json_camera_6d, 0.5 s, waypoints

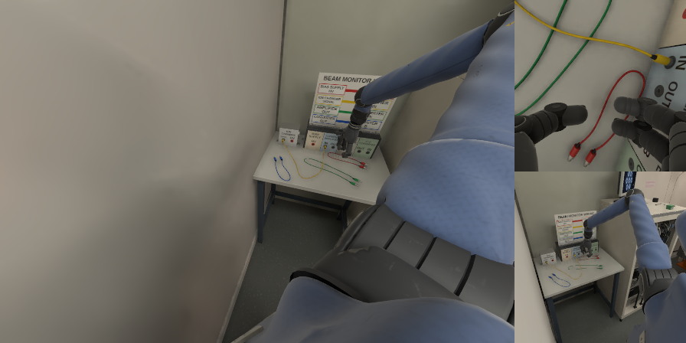R 510 -116 1031, 2 66 75, 12 -75 65, 30, tips 0 -27 159, 15 26 160, -15 26 160. Base. Head -39 40. Camera 663, 0 -76 -65
{"arm": {"position": [0.510, -0.116, 1.031], "rotation": [-0.993, -0.077, 0.092, 0.119, -0.747, 0.654], "gripper": 0.030, "thumb": [0.000, -0.027, 0.159], "index": [0.015, 0.026, 0.160], "middle": [-0.015, 0.026, 0.160]}, "base": [0.000, 0.000, 0.000], "head": [-0.672, 0.700]}

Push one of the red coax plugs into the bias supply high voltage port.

{"arm": {"position": [0.608, -0.078, 1.010], "rotation": [-0.854, -0.336, 0.396, 0.511, -0.682, 0.523], "gripper": 0.030, "thumb": [0.000, -0.027, 0.159], "index": [0.015, 0.026, 0.160], "middle": [-0.015, 0.025, 0.160]}, "base": [0.000, 0.000, 0.002], "head": [-0.672, 0.700]}
